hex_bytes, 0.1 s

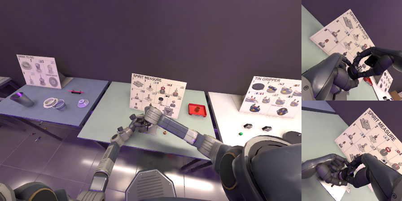R -18 610 357, -1 100 0, -12 0 99, 20, tips 15 29 125, 24 65 125, 6 64 125, -10 43 55, -22 42 50. L -21 634 357, 99 0 14, 14 0 -99, 28, tips 16 -18 124, 15 -75 126, 7 -45 62, -10 -43 56, -22 -42 50. Base. Head -9 50. Camera 730, 0 76 64, 100 0 0

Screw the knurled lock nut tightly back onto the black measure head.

800800800802807AB4F1E800800800800800800800800800800800800800800800800800800800800800DDD800800800800800800800800800800800800800800800800800800800800
